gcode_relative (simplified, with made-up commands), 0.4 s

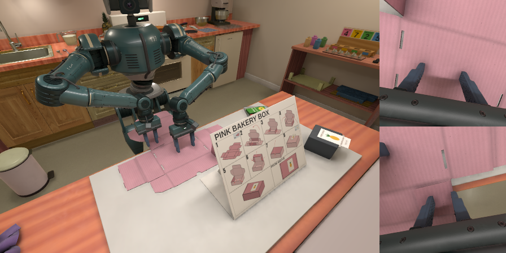R 366 -115 833, 15 1 -99, -2 -100 -1, 33. L 477 3 829, 22 -1 -98, -3 -100 0, 70. Base. Camera 1007 -310 1426, -66 42 -61, 55 84 -1

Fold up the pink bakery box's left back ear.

T1 G91 G1 X-0.2 Y-0.5 Z-0.4 A0.0 B0.2 C0.0 S33.8
T2 G91 G1 X0.0 Y0.0 Z0.0 A0.0 B0.0 C0.0 S70.3
